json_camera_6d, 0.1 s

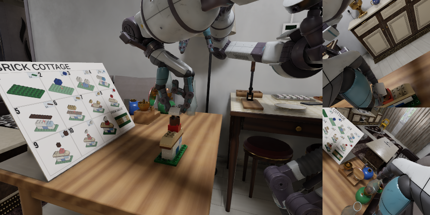R 177 -288 938, -1 97 23, -100 -3 8, 119, tips 21 -14 152, 30 130 154, 6 130 155. L 41 -4 550, 0 98 21, -95 -6 30, 11, tips 21 -37 152, 23 -83 154, 9 -55 78. Camera 1024, 1 -97 -23
{"right": {"position": [0.177, -0.288, 0.938], "rotation": [-0.084, 0.226, -0.970, -0.996, -0.030, 0.079], "gripper": 0.119, "thumb": [0.021, -0.014, 0.152], "index": [0.030, 0.130, 0.154], "middle": [0.006, 0.130, 0.155]}, "left": {"position": [0.041, -0.004, 0.550], "rotation": [-0.304, 0.197, -0.932, -0.953, -0.065, 0.298], "gripper": 0.011, "thumb": [0.021, -0.037, 0.152], "index": [0.023, -0.083, 0.154], "middle": [0.009, -0.055, 0.078]}}

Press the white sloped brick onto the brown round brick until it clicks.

{"right": {"position": [0.177, -0.288, 0.938], "rotation": [-0.084, 0.226, -0.970, -0.996, -0.030, 0.079], "gripper": 0.119, "thumb": [0.021, -0.014, 0.152], "index": [0.030, 0.130, 0.154], "middle": [0.006, 0.130, 0.155]}, "left": {"position": [0.041, -0.003, 0.550], "rotation": [-0.300, 0.197, -0.933, -0.954, -0.063, 0.294], "gripper": 0.000, "thumb": [0.024, -0.064, 0.144], "index": [0.027, -0.058, 0.146], "middle": [0.009, -0.055, 0.078]}}
